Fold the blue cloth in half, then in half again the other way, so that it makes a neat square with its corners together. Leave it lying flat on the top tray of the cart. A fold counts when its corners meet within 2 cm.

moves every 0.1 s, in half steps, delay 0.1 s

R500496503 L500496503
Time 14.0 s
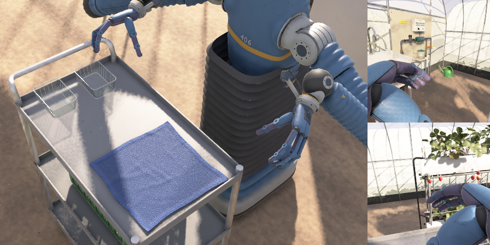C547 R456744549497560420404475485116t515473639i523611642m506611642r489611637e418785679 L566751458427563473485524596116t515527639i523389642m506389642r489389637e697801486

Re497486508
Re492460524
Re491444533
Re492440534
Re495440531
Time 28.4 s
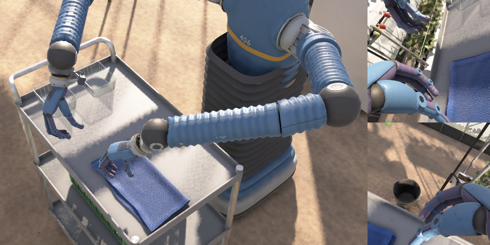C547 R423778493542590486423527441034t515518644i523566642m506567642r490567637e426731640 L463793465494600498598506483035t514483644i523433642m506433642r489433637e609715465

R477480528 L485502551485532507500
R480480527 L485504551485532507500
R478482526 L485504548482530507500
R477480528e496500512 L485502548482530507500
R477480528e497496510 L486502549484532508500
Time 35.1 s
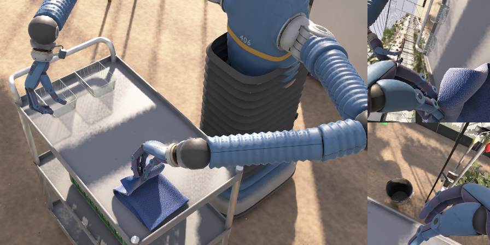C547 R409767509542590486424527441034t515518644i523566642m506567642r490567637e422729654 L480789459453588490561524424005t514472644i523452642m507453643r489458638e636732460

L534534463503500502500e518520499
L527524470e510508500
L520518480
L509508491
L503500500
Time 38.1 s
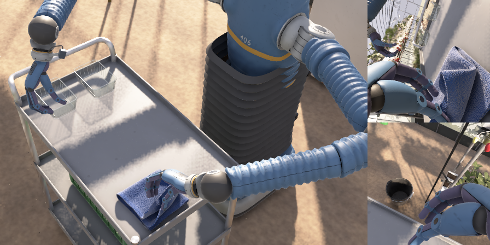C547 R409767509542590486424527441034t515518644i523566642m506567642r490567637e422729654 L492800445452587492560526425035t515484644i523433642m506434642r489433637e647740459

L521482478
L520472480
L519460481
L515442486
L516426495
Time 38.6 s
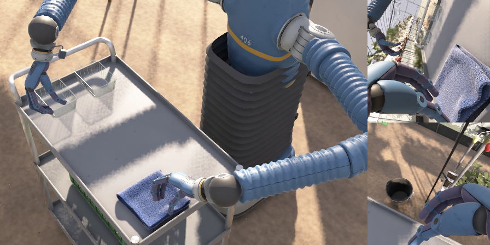C547 R409767509542590486424527441034t515518644i523566642m506567642r490567637e422729654 L497796439452587492560526425036t515484644i523434642m506433642r489433637e651740460

L523410502
L530400507
L530402510
L528412513
L523432512
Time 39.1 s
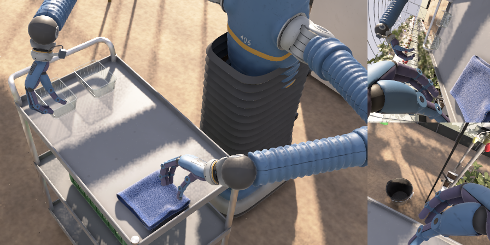C547 R409767509542589486424527441034t515518644i523566642m506567642r490567637e422729654 L503775438452587491560526425036t515484644i523434642m506433642r489433637e657734463

L519448509
L509470504
hold
hold
hold
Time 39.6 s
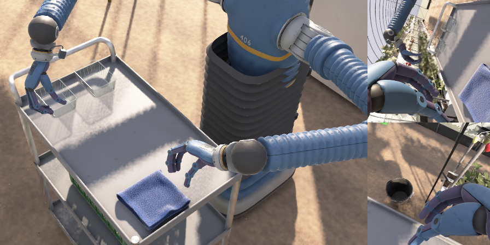C547 R409767509542589486424527441034t515518644i523566642m506567642r490567637e422730654 L508762439452587491560526425036t515484644i523434642m506433642r489433637e660731464

hold
hold
hold
hold
hold
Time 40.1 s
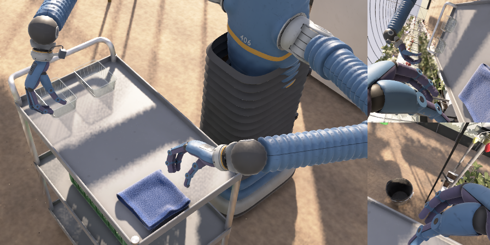C547 R409767509542590486424527441034t515518644i523566642m506567642r490567637e422730654 L508762439452587491560526425036t515484644i523434642m506433642r489433637e660731464

hold
hold
hold
hold
hold
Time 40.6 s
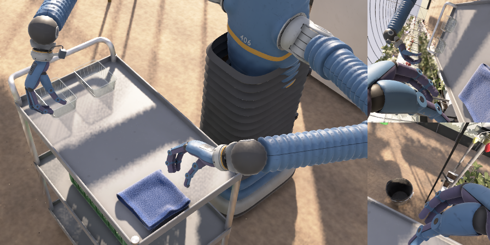C547 R409767509542590486424527441034t515518644i523566642m506567642r490567637e422730654 L508762439452587491560526425036t515484644i523434642m506433642r489433637e660731464

done
